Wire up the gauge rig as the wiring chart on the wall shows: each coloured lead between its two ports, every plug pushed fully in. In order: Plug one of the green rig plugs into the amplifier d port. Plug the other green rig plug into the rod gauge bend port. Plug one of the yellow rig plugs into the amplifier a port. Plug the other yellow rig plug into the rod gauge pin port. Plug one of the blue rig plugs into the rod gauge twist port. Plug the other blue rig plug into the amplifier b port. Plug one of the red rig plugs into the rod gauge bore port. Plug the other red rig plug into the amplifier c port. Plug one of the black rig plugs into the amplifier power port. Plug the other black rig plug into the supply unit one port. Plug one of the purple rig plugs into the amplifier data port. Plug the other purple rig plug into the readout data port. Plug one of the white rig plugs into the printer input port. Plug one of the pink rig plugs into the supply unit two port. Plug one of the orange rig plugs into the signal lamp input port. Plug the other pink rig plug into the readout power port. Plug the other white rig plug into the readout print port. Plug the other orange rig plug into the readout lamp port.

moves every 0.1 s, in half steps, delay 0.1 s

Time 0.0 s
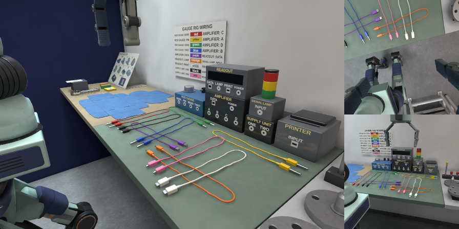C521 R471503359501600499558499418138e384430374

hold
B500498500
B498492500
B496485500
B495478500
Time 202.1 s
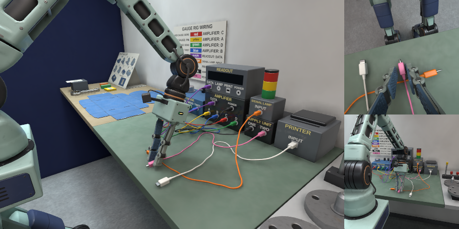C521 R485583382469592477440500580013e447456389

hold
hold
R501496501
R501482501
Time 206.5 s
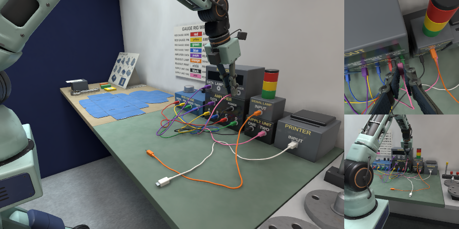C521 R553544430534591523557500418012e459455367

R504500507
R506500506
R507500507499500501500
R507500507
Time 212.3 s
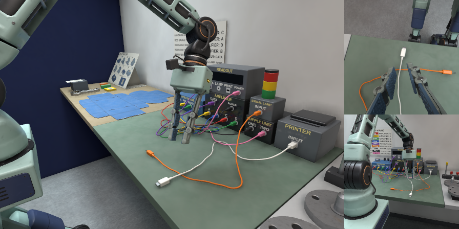C521 R501563369473590468424500565028e448452383

R472546462500546500500
R481536474500530500500
R490522485500518500500
R496510493
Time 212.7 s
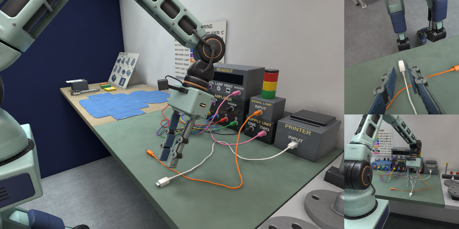C521 R495572361463590478447499585028e452455381

hold
R500498500
hold
R500506500500498497500
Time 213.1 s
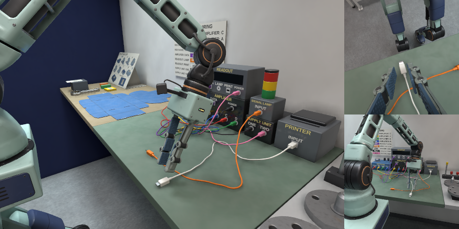C521 R495573361463590478449499586028e452455381

R499516499501496496500
R497528500501494496500
R499538499501494496500
R499540499501496496500
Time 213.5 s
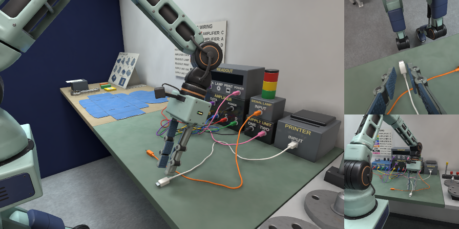C521 R495577361466591478446500584028e453456382

R500530500
R500518500
R500508500
hold
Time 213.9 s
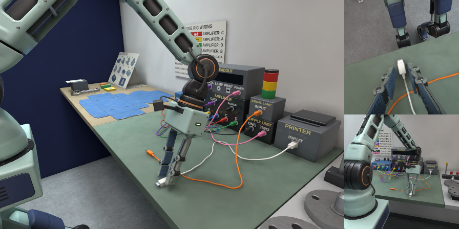C521 R495583361468592478445501583028e454458383

hold
R500500500500500500472
hold
hold
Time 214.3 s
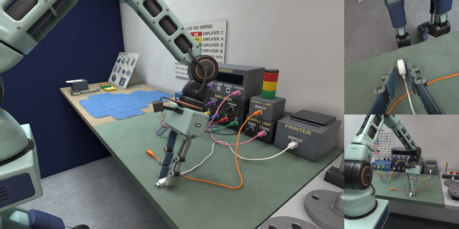C521 R495583361468592478445501583016e454458383

hold
hold
hold
R500490500
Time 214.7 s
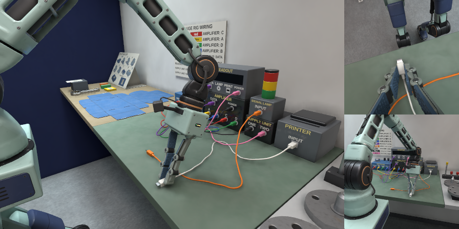C521 R495583361468592478445501583015e454458383

R500476500
R500466500e487480485
R500464500e485480483
R501472501e489486492
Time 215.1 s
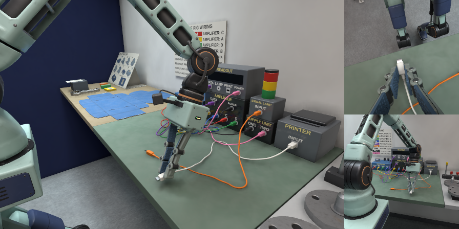C521 R494576361468592478445501583015e452454380

Re496496499
R500498500
hold
hold
R504484507500490500500
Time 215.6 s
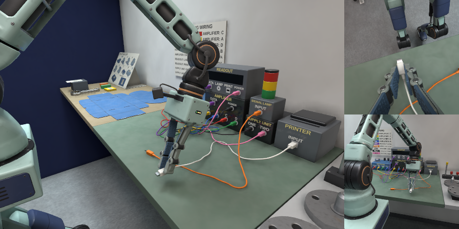C521 R495575361468592478445501583015e451453380

R509466517500476500500
R515446531500458500500
R521436542500442500500
R529438556500428500500
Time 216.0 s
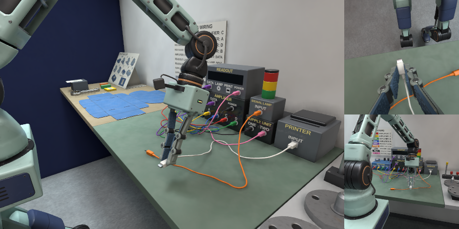C521 R497566365474592471427501569015e444449381

R537446569500416500500
R540460574499414499500
R541468578500414497500
R543472580500414497500
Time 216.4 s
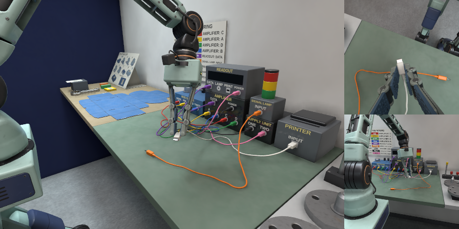C521 R505555380496592461401501513015e436446383

R543474580500414497500
R543474577500414497500
R544472575501414496500
R544472575503414497500
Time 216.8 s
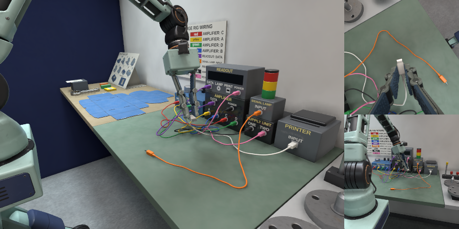C521 R514549398522591466413503450015e432443382

R544472575503414497500
R544472573503414497500
R547472573506412497500
R550472572506412497500
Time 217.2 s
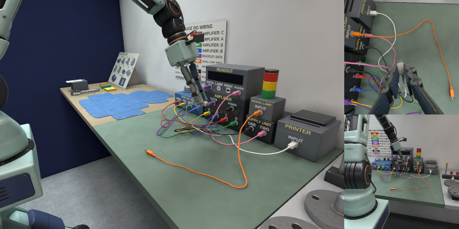C521 R524543414540591488461504408015e432441377

R550472572504414498500
R550476572504414498500
R554482571504416498500
R555504561506430500500
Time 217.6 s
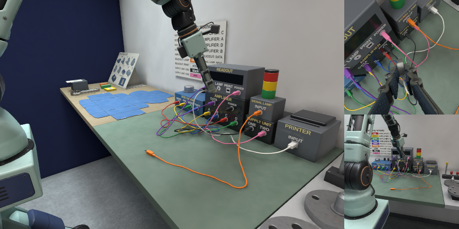C521 R535537430540590515525505403015e443444371

R551526548506446500500
R539534532504466498500
R524528518503482500500
R510516507
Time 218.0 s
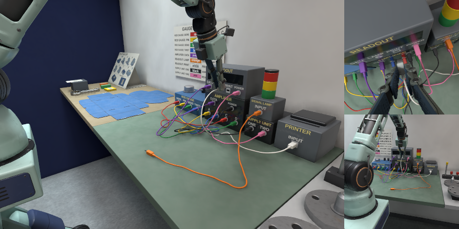C521 R545542439532590530557507418015e456453369

R503508500500498500500
hold
hold
hold
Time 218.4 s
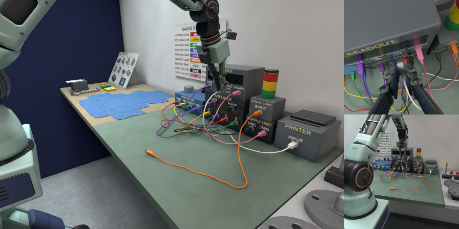C521 R545543439531590530559507419015e456453369

R503500503
R506502506
R506504506
R506502506
R506500506
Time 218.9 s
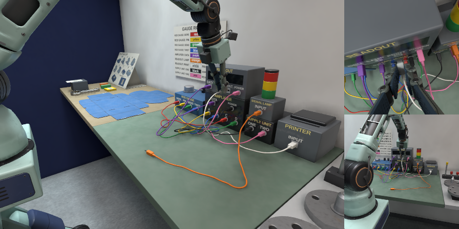C521 R546544440531590530559507419015e457454370

R506502506499500501500
R507502507
R507502507
R509500505
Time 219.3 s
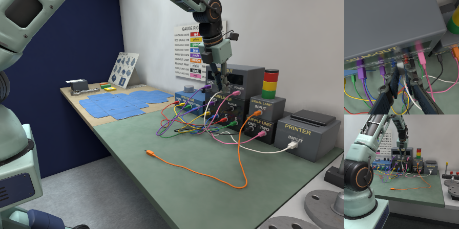C521 R548544442530591530559507419015e459456371

R510500507
R511500508
R513500510
R516502512
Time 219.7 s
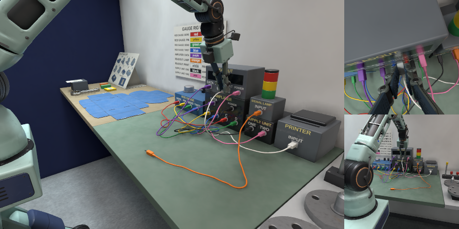C521 R549544442529591529559507419015e460458373

R520502514
R522502515
R522502515
R523502516
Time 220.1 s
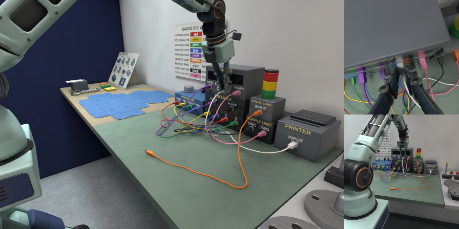C521 R550544443529592528559507419015e462460374

R503504503500500500500
hold
hold
hold
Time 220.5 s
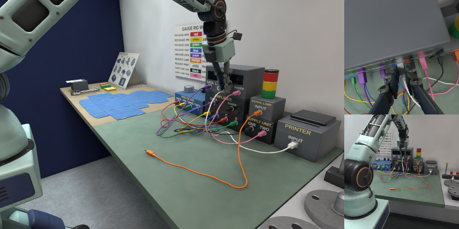C521 R550544443529592528558506419015e461459374

hold
hold
R501504501
R500504500
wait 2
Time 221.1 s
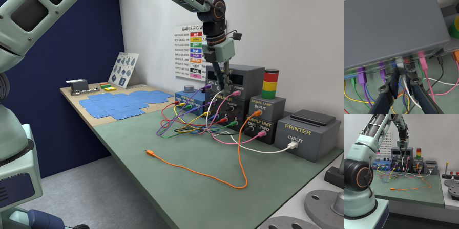C521 R550544443529591528558506419015e461459374

R500504500499500501515
R500504500499500501513
hold
hold
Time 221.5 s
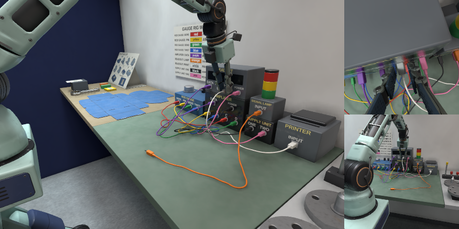C521 R550544443529592528558506419030e461459374

R494494494
R486484489
R474472481501498499500
R466466475500496500500
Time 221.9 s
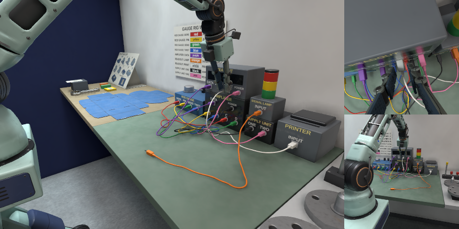C521 R547541441529592528559506419028e458455371

R455472468500490500500
R448488464500476500500
R444506457500462500500
R441520455500452500500
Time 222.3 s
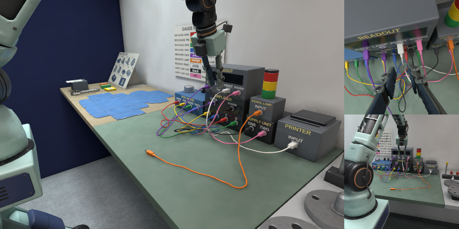C521 R536538433524591533571506430028e451447362

R440528453500448500500
R438530452499444499500
R437530450501442499500
R431532448501438499500
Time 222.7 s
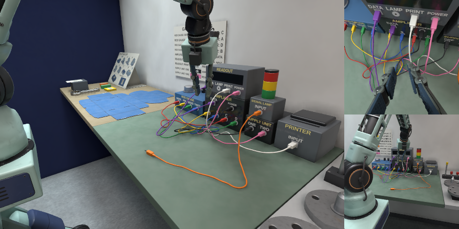C521 R522545423511591539593504465028e450445349

R430534446501436499500
R425536445501434499500
R424536444501432499500
R418538441501428499500
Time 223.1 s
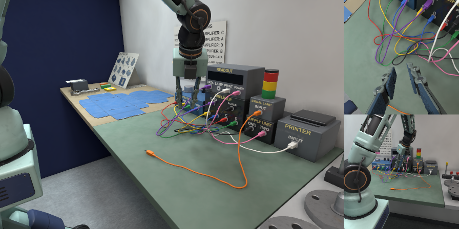C521 R506553411493591541599502513028e450445338

R420544442503428500500
R422552442503432500500
R430558449501442499500
R440562459500454500500
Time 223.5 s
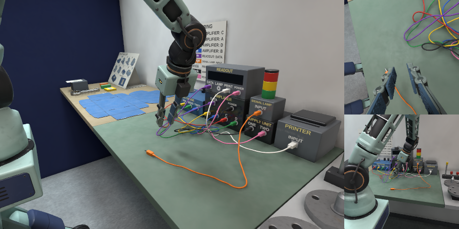C521 R489564399475591534581500559028e453449329

R455556468500466500500
R471542478499478501500
R481524488499488501500
R493510496
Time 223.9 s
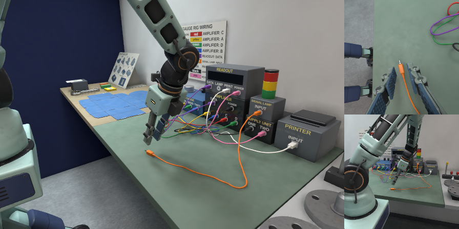C521 R482573394468590529568501573028e457453327

hold
hold
hold
R499510501499502499500
R499524501498502496500
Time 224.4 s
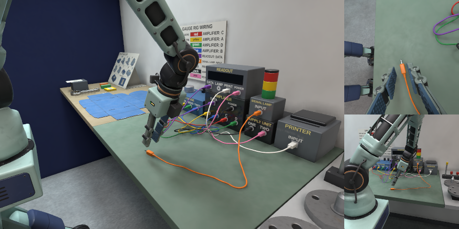C521 R482574393468590529568501573028e457453327

R499536501
R499542501499502499500
R499538501
R499526501
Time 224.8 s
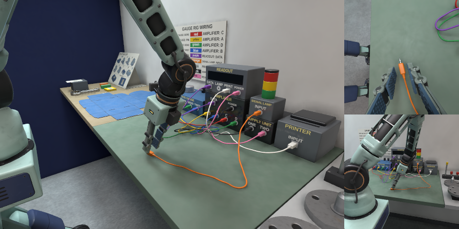C521 R481582394470591528569500572028e461456328

R500514500
hold
hold
R500500500501500499472
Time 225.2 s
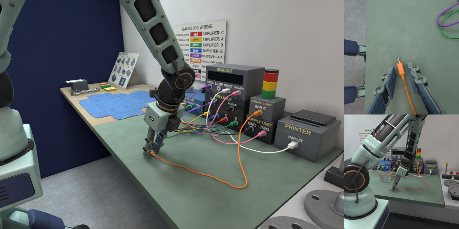C521 R481584394470591528569500572028e462457328

hold
R499500499500500500500
R500500500
hold
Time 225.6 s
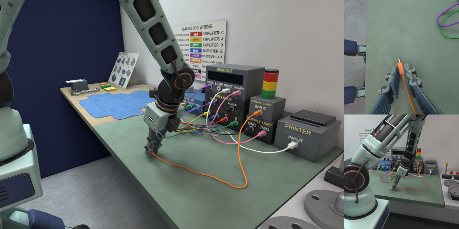C521 R481584394471591529569500572012e462457328

hold
R500490500
R500474500
R500464500
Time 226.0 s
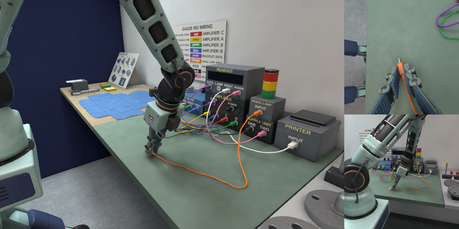C521 R482582394471591528569500572012e461455328

R499464499
R500474500
R500488500
hold
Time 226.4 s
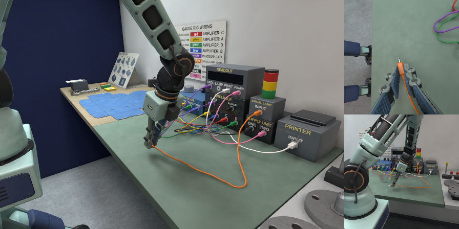C521 R481576394471591528569500572012e457453328

hold
hold
R504486504500508500500
R512468511500516500500
R522446521500526500500
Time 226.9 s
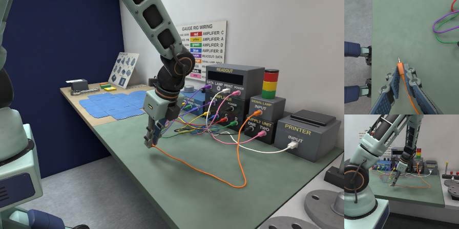C521 R482574394472591530572500569012e455451328

R532434530500538500500
R545434546499550501500
R556442560500560503500
R565452568501564501500
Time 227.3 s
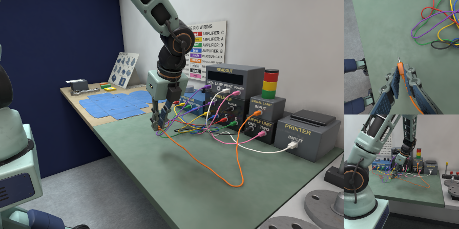C521 R489562401481592535588500548012e448445332

R568458568501564499500
R568460571500564500500
R565462571500562500500
R567462569499564499500
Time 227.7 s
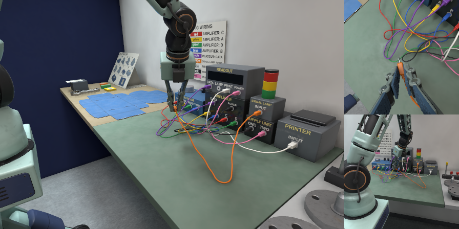C521 R505551417501591541600501496012e445442345

R565462568500564497500
R564462569500562497500
R564464569499562499500
R564470567499560499500
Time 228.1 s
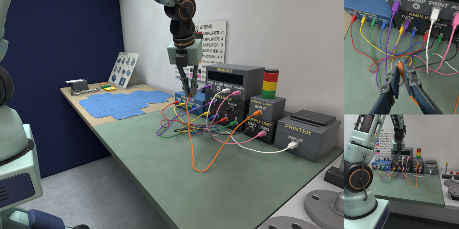C521 R519542433520591536587500452012e444442359

R564476567500556497500
R559500557500546497500
R552524547500534497500
R540534530501520499500
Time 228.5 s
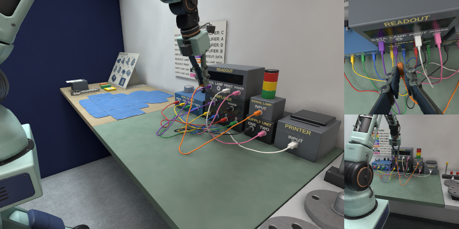C521 R532539446532591526563500422012e448449375

R526530516501510499500
R511518505500504500500
hold
hold
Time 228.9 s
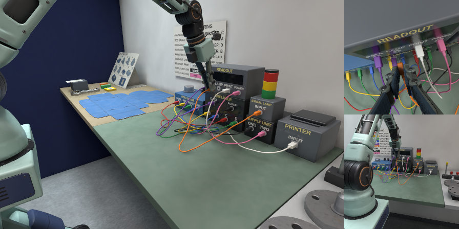C521 R537544450534591524557500418012e451452378

hold
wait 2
R501500501
R504500501
R506500503500502500500
